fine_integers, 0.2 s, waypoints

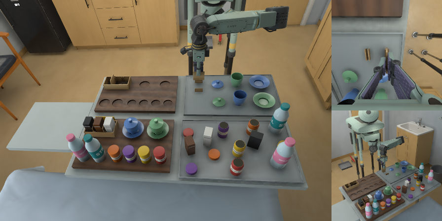R 576 -48 78, 0 0 -100, -100 -8 0, 3. Base. Camera 1445 16 804, -63 -19 -76, -18 98 -10
57619,-4847,7814,23101,-21281,5,302,0,0,0

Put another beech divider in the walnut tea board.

57711,-5501,11002,23427,-20924,25,1,-11,14,1
